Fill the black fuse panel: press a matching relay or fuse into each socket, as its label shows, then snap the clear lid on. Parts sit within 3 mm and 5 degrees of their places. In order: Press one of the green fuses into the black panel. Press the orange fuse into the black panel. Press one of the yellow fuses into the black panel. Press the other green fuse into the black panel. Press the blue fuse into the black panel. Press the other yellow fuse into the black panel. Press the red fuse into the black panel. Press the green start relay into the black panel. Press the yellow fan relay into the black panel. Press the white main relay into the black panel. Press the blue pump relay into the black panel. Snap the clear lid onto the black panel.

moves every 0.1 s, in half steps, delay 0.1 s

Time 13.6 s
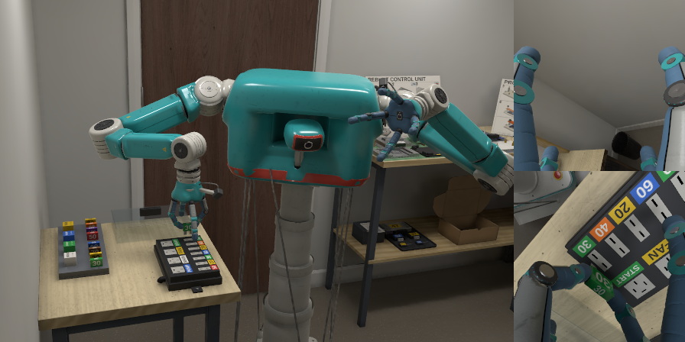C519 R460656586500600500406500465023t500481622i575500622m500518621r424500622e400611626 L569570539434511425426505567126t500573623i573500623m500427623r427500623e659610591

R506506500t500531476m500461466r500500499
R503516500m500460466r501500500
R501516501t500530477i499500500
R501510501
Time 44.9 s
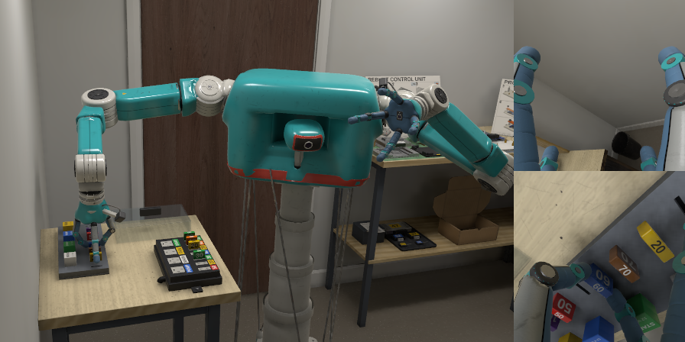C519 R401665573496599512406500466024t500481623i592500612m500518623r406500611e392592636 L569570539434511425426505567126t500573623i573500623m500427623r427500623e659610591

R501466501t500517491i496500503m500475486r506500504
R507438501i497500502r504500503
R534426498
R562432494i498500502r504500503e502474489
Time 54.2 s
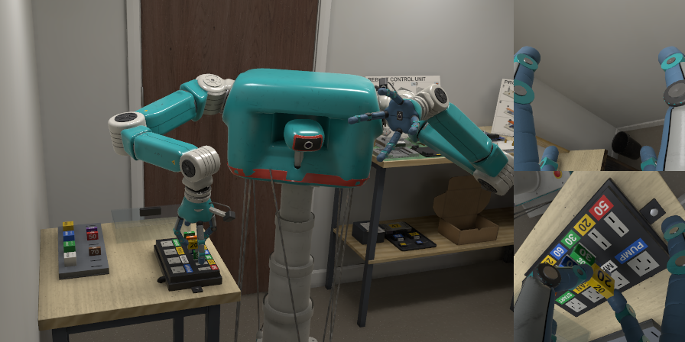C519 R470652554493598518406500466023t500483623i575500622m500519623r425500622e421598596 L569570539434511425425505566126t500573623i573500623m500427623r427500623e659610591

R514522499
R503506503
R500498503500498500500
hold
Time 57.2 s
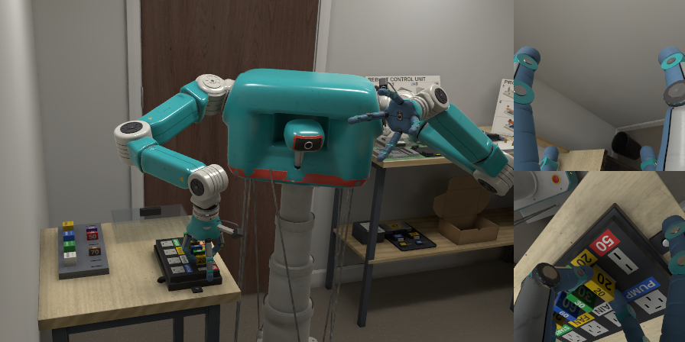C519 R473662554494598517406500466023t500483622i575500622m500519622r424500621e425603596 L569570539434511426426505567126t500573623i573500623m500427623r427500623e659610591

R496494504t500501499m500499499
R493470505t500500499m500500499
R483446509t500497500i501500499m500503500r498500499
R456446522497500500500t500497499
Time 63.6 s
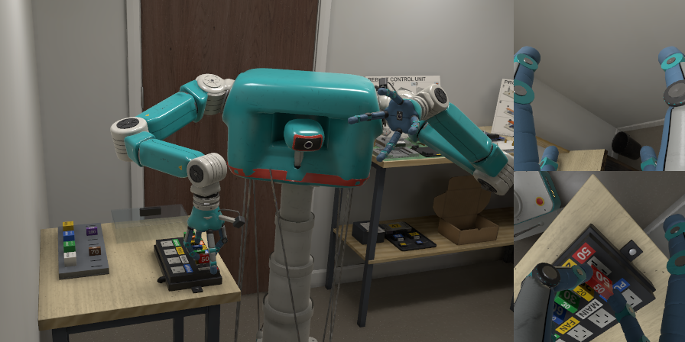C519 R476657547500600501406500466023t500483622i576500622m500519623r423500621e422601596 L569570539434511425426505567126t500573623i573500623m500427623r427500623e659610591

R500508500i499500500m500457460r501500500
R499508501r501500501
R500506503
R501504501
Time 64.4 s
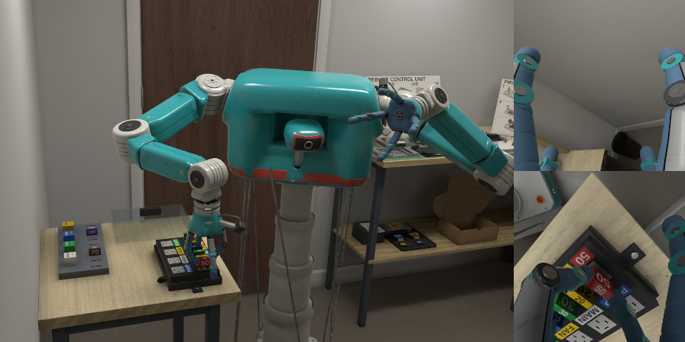C519 R476659547499600502406500466022t500484621i575500622m500519622r424500622e424603596 L569570539434511425426505567126t500573623i573500623m500427623r427500623e659610591

R500508503
R500514503501500501500
R499518504
R499522504503500500500
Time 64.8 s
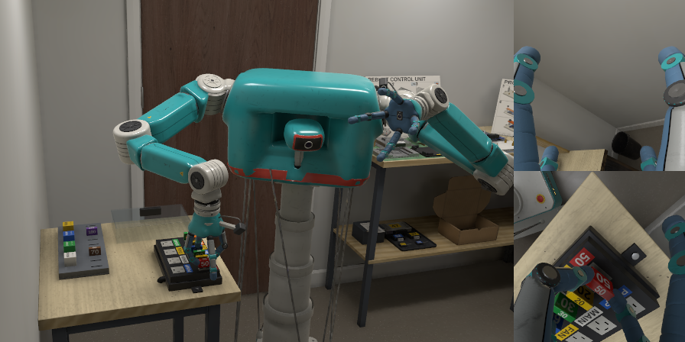C519 R476660547498600503406499466022t500484621i575500622m500519622r423500622e424603596 L570570539434511425426505567126t500573623i573500623m500427623r427500623e659610591

R497528506t500529477
R498532509
R498538509501500501500
R498542509
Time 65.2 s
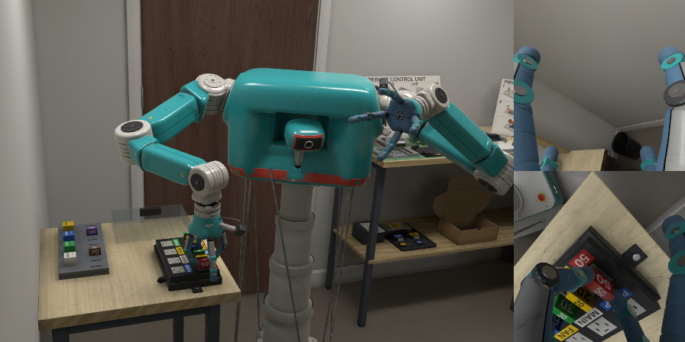C519 R476660547498600505406500466021t500485620i575500622m500520622r422500621e425603595 L570570540434510425426505567126t500573623i573500623m500427623r427500623e659610591

R496542510
hold
hold
hold
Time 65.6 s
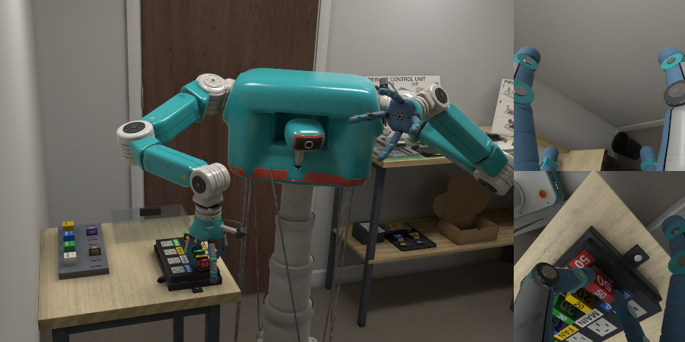C519 R476661547497600507406499466021t500485620i575500622m500520623r421500620e426603595 L570570540434510425426505567126t500573623i573500623m500427623r427500623e659610591

R495538509496502496500
R495526509
R496506510
R496496510t500516491m500472484r501500501
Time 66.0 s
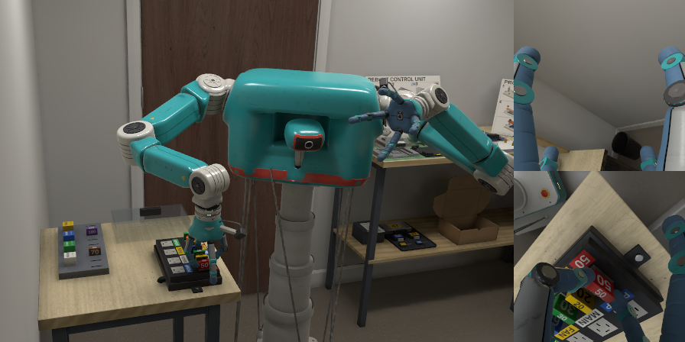C519 R476661547497600508406500466021t500485620i575500622m500520623r421500620e426604594 L570570539434510425426505567126t500573623i573500623m500427623r427500623e659610591

R496496507t500501500m500499500r498500499
R497496506t500499500m500501500
R497496506t500499499m500501499r498500499
R499490504m500500499r497500498
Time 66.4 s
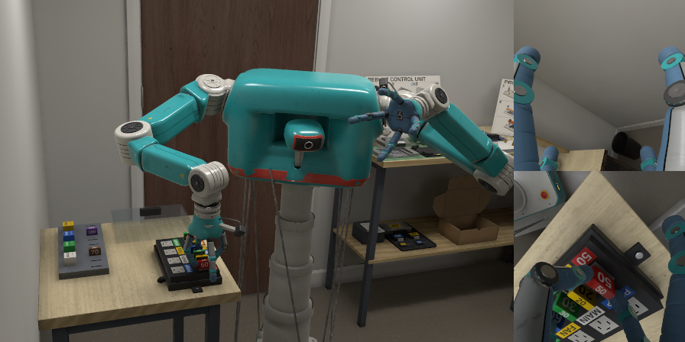C519 R476660548498600507406500467027t500483621i575500622m500523624r424500622e425603595 L570570539434511425426505567126t500573623i573500623m500427623r427500623e659610591

R499478504t500500499i501500499m500500499r496500498
R499468501494500497500r496500498
R501468499490498496500i504500498m500501500r495500498
R501476499490498496500t500497502i511500494r490500494e489486503
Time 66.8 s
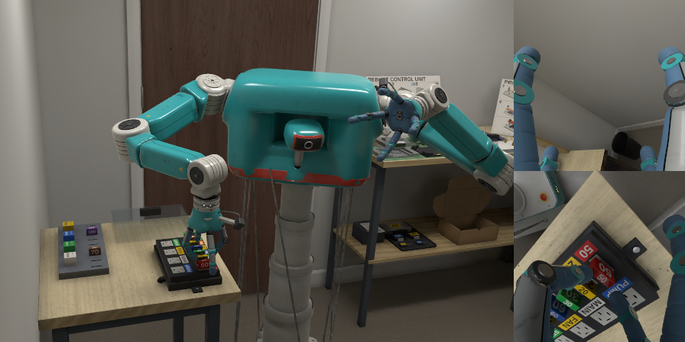C519 R475656548499600504406500467027t500482620i576500621m500523623r420500620e424602596 L569570539434511425426505567126t500573623i573500623m500427623r427500623e659610591

Rt500496502i512500494r490500493
Rt500495502i514500492r491500494
Ri510500493r492500494
Rt500498501i507500495r494500495
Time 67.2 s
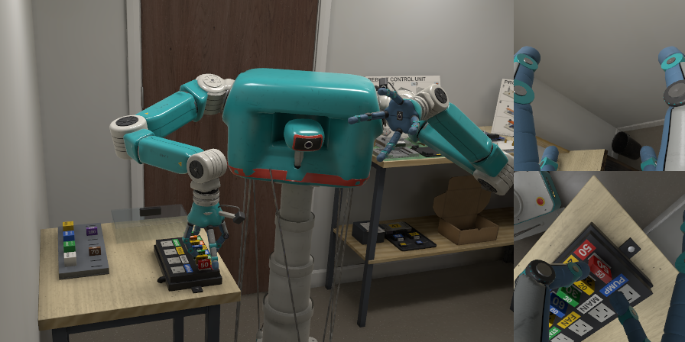C519 R476654547500600500406500466032t500478622i591500613m500524623r409500613e422600596 L569570539434511425426505567126t500573623i573500623m500427623r427500623e659610591

Rt500507501i504500496m500492500r496500496
R499500501t500511501m500488500
R499502501t500509500m500490500
R499502501t500510495i500500501m500485493r501500501
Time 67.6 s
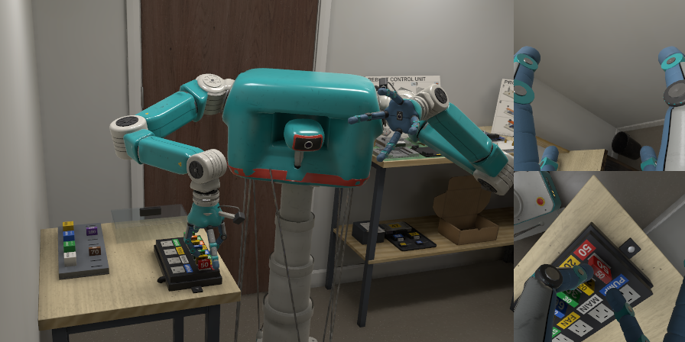C519 R476654547500600500406500466022t500483624i595500609m500518624r405500609e422600596 L569570539434511425426505567126t500573623i573500623m500427623r427500623e659610591

R500502500t500503500i501500500m500496500r499500500
R501502501t500509496i499500501m500488494r501500501
R500502503t500517489i495500504m500477483r504500504
R500502503t500502499i499500500m500496498r501500500
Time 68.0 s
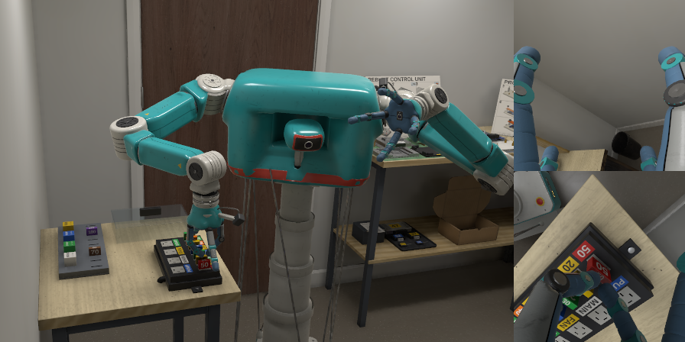C519 R475655547500600500406500466000t500494620i595500610m500505619r404500609e422601597 L569570539434511425426505567126t500573623i573500623m500427623r427500623e659610591

R499504501t500494504i503500497m500507505r499500499
R500504500t500494503i504500497m500508505
R501504501t500496502
R500506503t500499501i503500497r498500498
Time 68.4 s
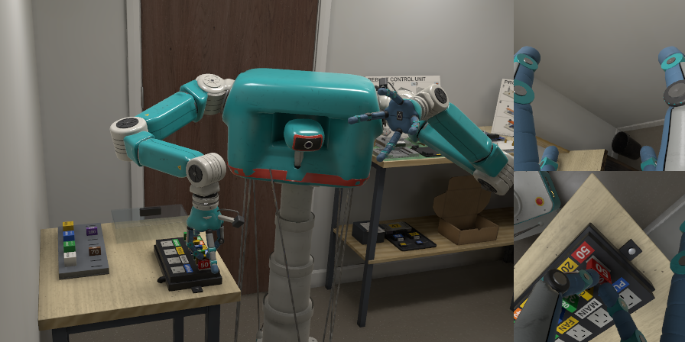C519 R475656547500600500406500466006t500490623i592500612m500509623r407500611e422601597 L569570539434511425426505567126t500573623i573500623m500427623r427500623e659610591

R500508503i503500497m500501500
R499510501i503500497
R499514501r498500498
R499516501i503500497
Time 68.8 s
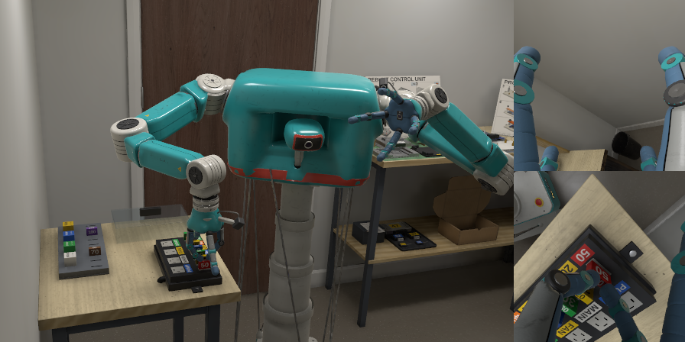C519 R475658547501600500406500466005t500491622i593500611m500509622r407500612e422602597 L570570539434511425426505567126t500573623i573500623m500427623r427500623e659610591

R499516501t500497501i503500497m500502502r498500498
R497516503r498500498
Rt500496502m500502502r498500498
Rt500496502m500503502r498500498
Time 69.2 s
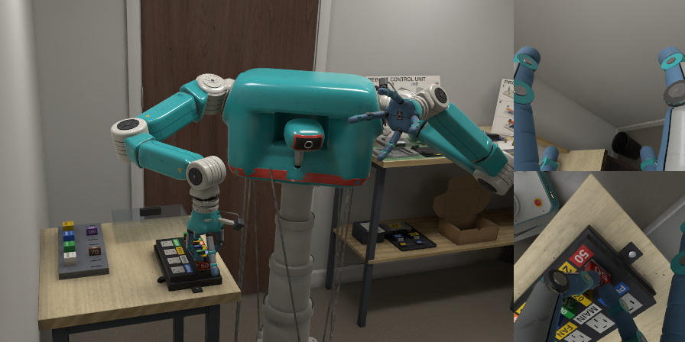C519 R475658547500600499406500466004t500491622i593500612m500509622r409500613e422602597 L570570539434511425426505567126t500573623i573500623m500427623r427500623e659610591

Rt500495503m500504503
R500506503r496500497
R500492503m500505503
R492476506t500484502m500515502
R476460508t500480500m500521500r497500497
R450462514t500488499m500513499r497500497
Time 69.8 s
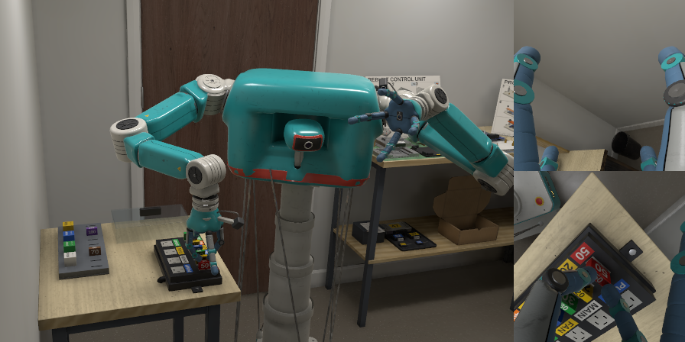C519 R475656547500600500406500466016t500485624i593500612m500514624r407500611e421601597 L569570539434511426426505567126t500573623i573500623m500427623r427500623e659610591

R422478521t500497499m500506499r497500497
R404492526
R398496526e438478560
R397496528
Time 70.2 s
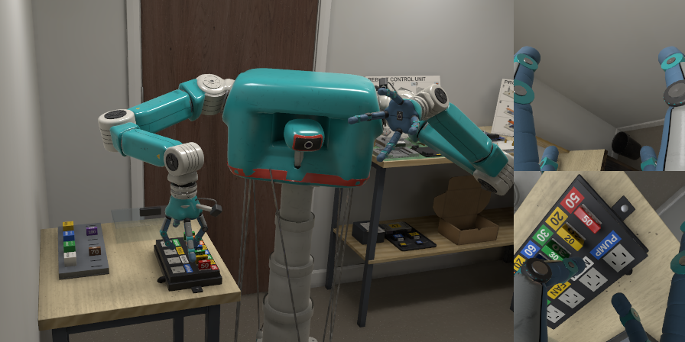C519 R459651551500600500406500466039t500474623i593500612m500526623r407500611e411598605 L569570539434511426426505567126t500573623i573500623m500427623r427500623e659610591

R398496526
R399498525
R399498525
R398498526
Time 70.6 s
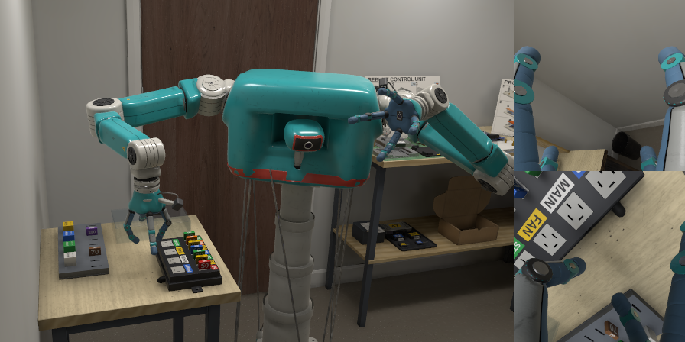C519 R440651556500600500406500466039t500474623i593500612m500526623r407500611e400593619 L569570539434511425426505567126t500573623i573500623m500427623r427500623e659610591

R399498525
R398498526
R399496525
R401498526
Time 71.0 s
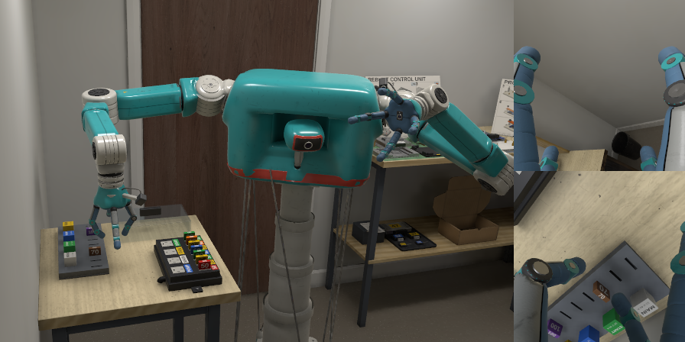C519 R415651561500600500406500466039t500474623i593500612m500526623r407500611e393589630 L569570539434511425426505567126t500573623i573500623m500427623r427500623e659610591

R401500526
R409504523
R427510518e495492517
R454512512
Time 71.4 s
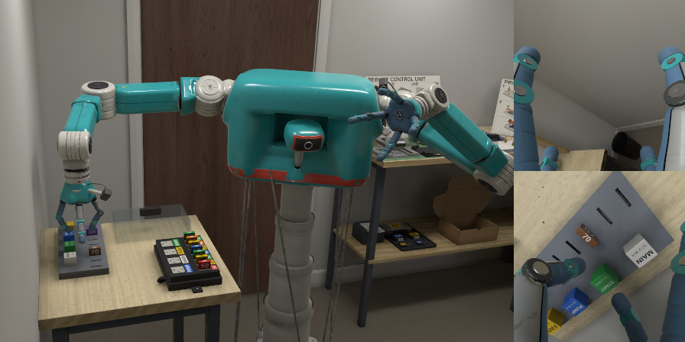C519 R393652566500600500406500466039t500474623i593500612m500526623r407500611e391586638 L569570539434511425426505567126t500573623i573500623m500427623r427500623e659610591

R482504505
R497500503
hold
hold
R501512501
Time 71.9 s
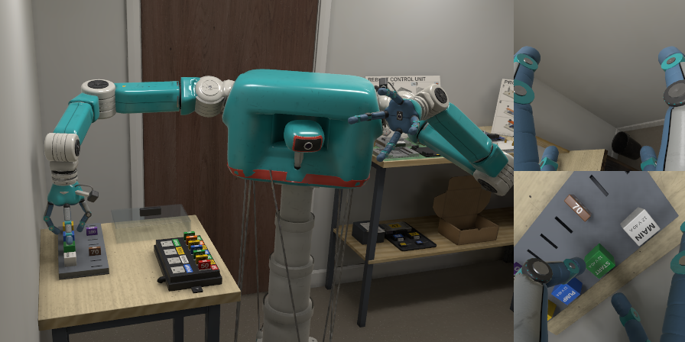C519 R387654568500600500406500466039t500474623i593500612m500526623r407500611e390586639 L569570539434511425426505567126t500573623i573500623m500427623r427500623e659610591

R500528503
R499536501
R499536501
R500528503500502500500
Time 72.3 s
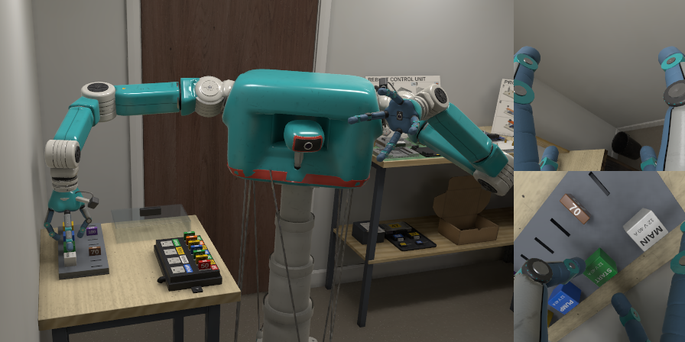C519 R387659568500600500406500466039t500474623i593500612m500526623r407500611e390588638 L569570539434511425426505567126t500573623i573500623m500427623r427500623e659610591

R501518501t500505500m500496500
R500510500t500511500m500489500
Rt500505498i503500497m500493498r498500498
Rt500503500i504500497m500498500r497500497
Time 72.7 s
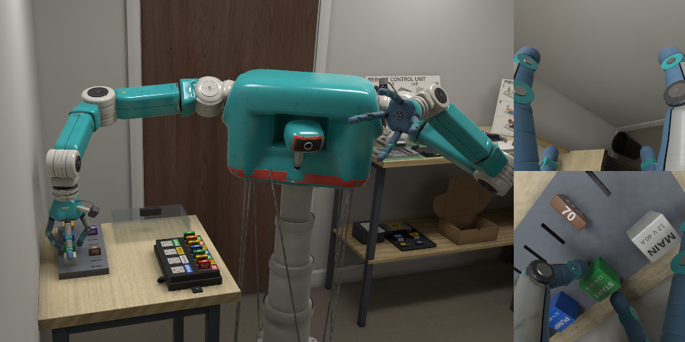C519 R387664568500600500406500467030t500479623i593500612m500523623r407500611e391591638 L569570539434511425426505567126t500573623i573500623m500427623r427500623e659610591

Rt500505498m500494498r497500498
Rt500512495i501500499m500485493r499500499
Rt500517491i497500502m500475487r503500502
R501492501t500517490i495500504m500475485r505500504
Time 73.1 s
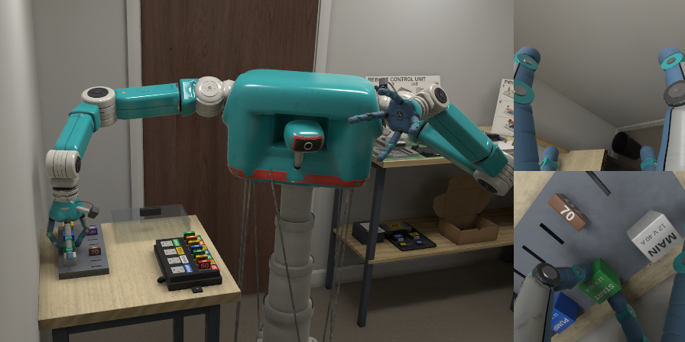C519 R387664568500600500406500467024t500482623i594500611m500519623r406500610e391591638 L569570539434511425426505567126t500573623i573500623m500427623r427500623e659610591

R503464503t500517491i495500504r505500504
R511436502i497500502m500476486r505500504
R540428507i498500501r506500504
R573438512r506500504
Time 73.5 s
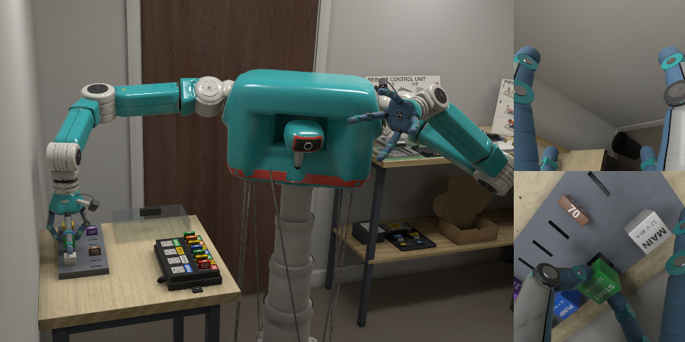C519 R388658568500600500406500467022t500483622i587500616m500518622r411500615e390588639 L569570539434511425426505567126t500573623i573500623m500427623r427500623e659610591

R596462517i497500502r505500503
R606484517i495500503r505500503
R607496519
R610498519e506506478
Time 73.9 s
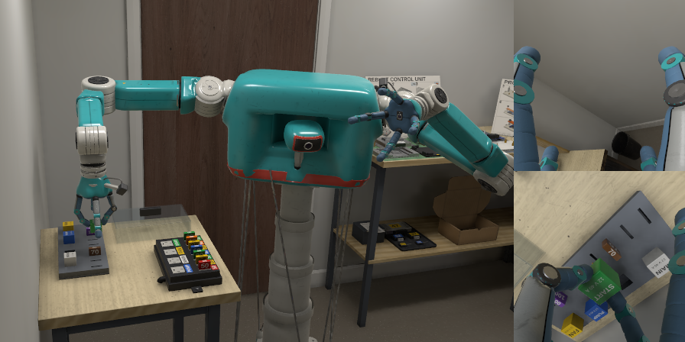C519 R407649571500600500406500467022t500483622i583500618m500518622r417500619e390584641 L569570539434511425426505567126t500573623i573500623m500427623r427500623e659610591

R610498519e508506470
R611498517500498500500i498500501r502500501e510516466
R608504517
R600510515
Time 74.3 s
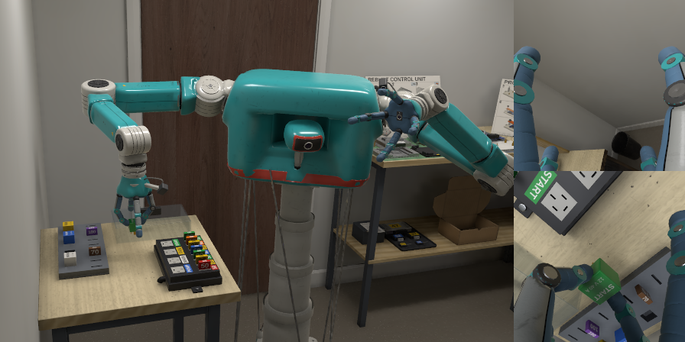C519 R431650575500600500406500466022t500483622i580500620m500518622r420500620e391586635 L569570539434511426426505567126t500573623i573500623m500427623r427500623e659610591

R574524513
R544532508
R517524505
hold
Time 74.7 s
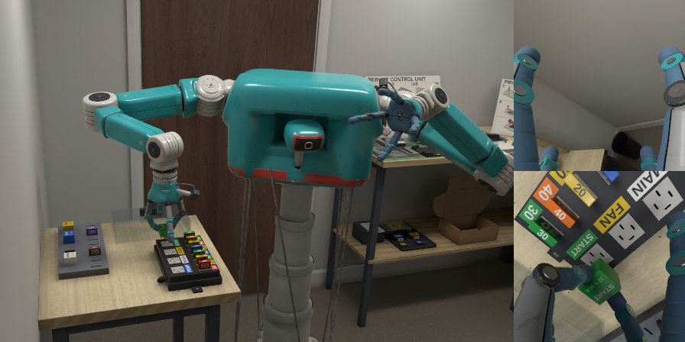C519 R447654577500600500406500466022t500483622i579500621m500518622r421500621e395593627 L569570539434511425426505567126t500573623i573500623m500427623r427500623e659610591

hold
R501496501
R501498501t500520488m500471481r501500500
R501500501t500529478m500460466
R501504501500498500500t500532475m500458461r501500500
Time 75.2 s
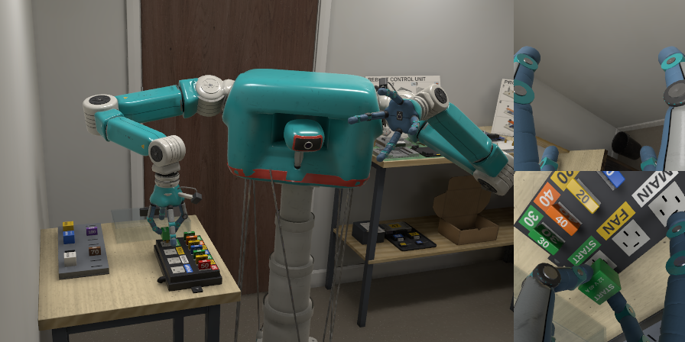C519 R448656578500600500406500466022t500483622i579500621m500518622r422500621e395594627 L569570539434511425426505567126t500573623i573500623m500427623r427500623e659610591

R500508503i499500500r502500501
R499508501r502500501
R500508500i499500500
R500506500i497500501
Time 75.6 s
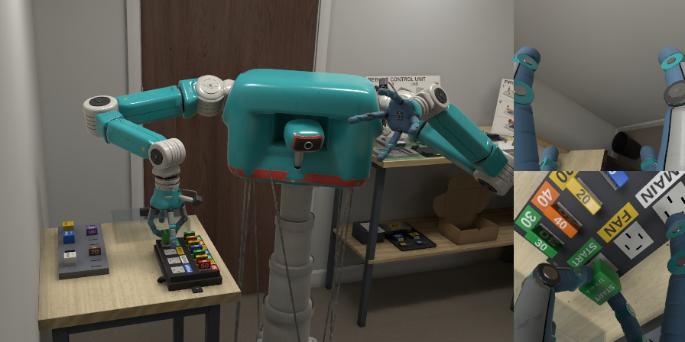C519 R448658578500600500406500465021t500484622i578500621m500518622r423500621e395595627 L569570539434511425426505567126t500573623i573500623m500427623r427500623e659610591

hold
R500502503
hold
hold
R500508503
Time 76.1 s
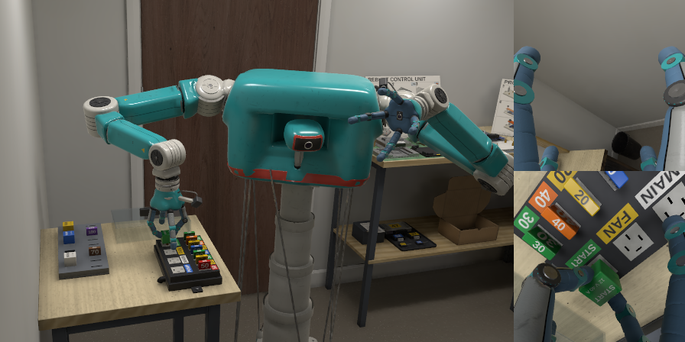C519 R448658578500600500406500465021t500484621i575500622m500519622r424500622e396595627 L569570539434511425426505567126t500573623i573500623m500427623r427500623e659610591

R500514503
R500518503t500530477m500457460r501500500
R500520503
R500524503m500458462
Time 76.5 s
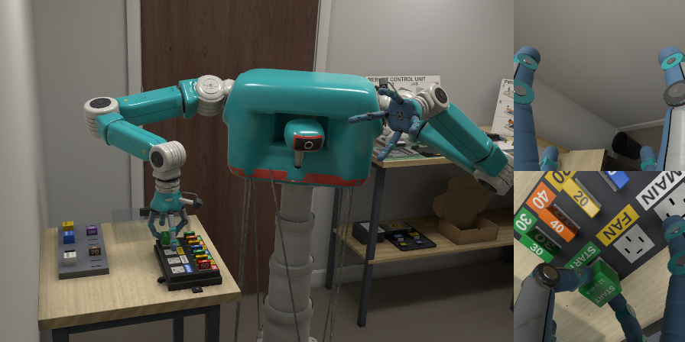C519 R448659578500600500406499465021t500484621i575500622m500518622r424500622e396596627 L570570539434511425426505567126t500573623i573500623m500427623r427500623e659610591

R497528503
R497532503
R500530503
R499530501
